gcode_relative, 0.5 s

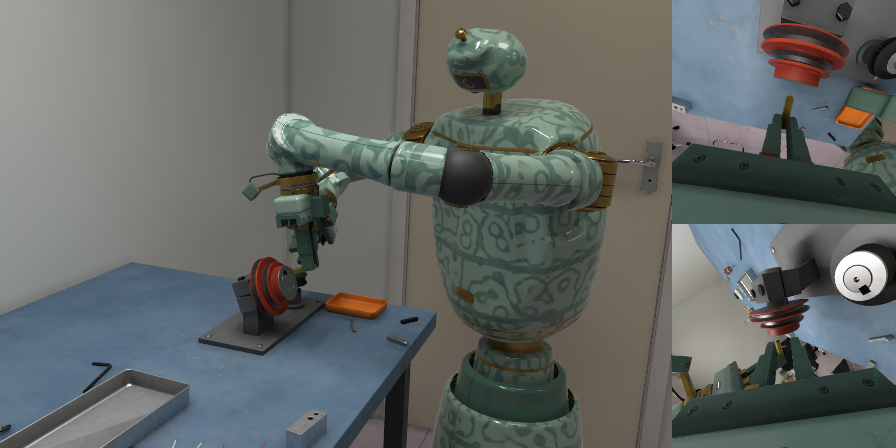R 557 4 145, 60 65 -47, -56 -8 -82, 21. L 579 92 153, -11 14 -98, -77 -64 -1, 9. Camera 1066 1092 496, -46 -86 -24, -88 47 2

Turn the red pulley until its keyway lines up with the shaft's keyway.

T1 G91 G1 X0.3 Y-0.2 Z0.4 A0.1 B0.1 C0.1 S11.9
T2 G91 G1 X0.7 Y-3.5 Z0.2 A0.0 B0.0 C0.0 S0.4
